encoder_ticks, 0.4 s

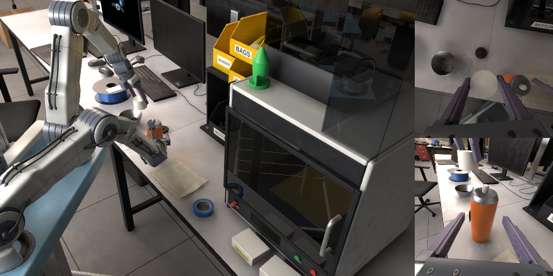R joints -62 69 76 118 48 33, 459 487 883, -27 90 -35, 96 28 0, 80. L joints 82 18 122 21 23 140, 373 603 981, 18 30 -94, 86 -50 1, 55. Torso joints 704. Camera 838 -668 1733, -12 80 -58, 99 14 0
1346,2838,2911,3390,2599,2418,80,2982,2248,3435,2287,2312,3638,55,704

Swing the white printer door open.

1440,2673,3159,3427,2622,2354,80,3085,2400,3313,2289,2272,3646,45,704
